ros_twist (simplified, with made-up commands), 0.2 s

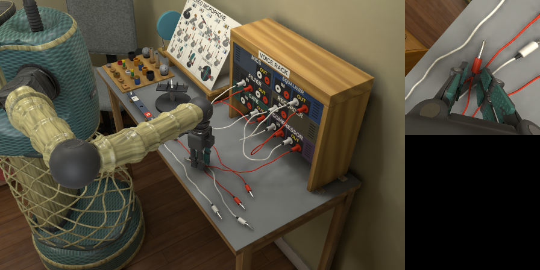R 644 -184 823, -2 1 -100, 35 94 0, 27. Camera 834 -1209 1827, -13 75 -65, 99 15 -3

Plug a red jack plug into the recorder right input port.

twist: {linear: {x: 0.000, y: 0.000, z: 0.000}, angular: {x: 0.00, y: 0.00, z: 0.00}}
gripper: {position: 0.027}
